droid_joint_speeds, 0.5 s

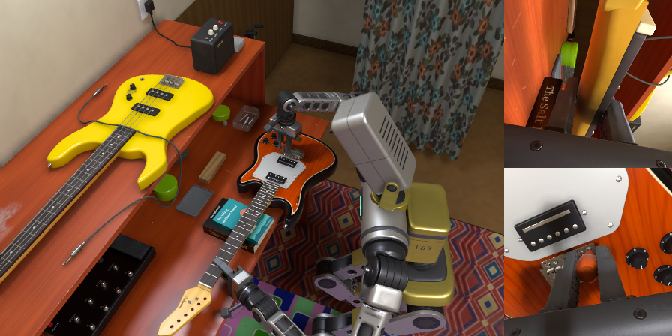R joints 44 76 -27 112 -91 107 149, 368 -378 95, 2 5 -100, 88 -47 -1, 18. L joints 17 51 -34 114 -136 6 94, 518 145 85, 78 -63 -1, -3 -5 100, 22. Torso joints 221. Base. Camera 263 916 1368, 12 -67 -73, -99 -15 -3

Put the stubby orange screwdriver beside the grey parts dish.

[0.58, -0.35, -0.40, 0.18, -0.37, -0.09, -0.35, 0.91, 0.00, 0.00, 0.01, 0.00, 0.00, 0.01, 0.00, 1.00, -0.002, 0.000, 0.000, 0.000]
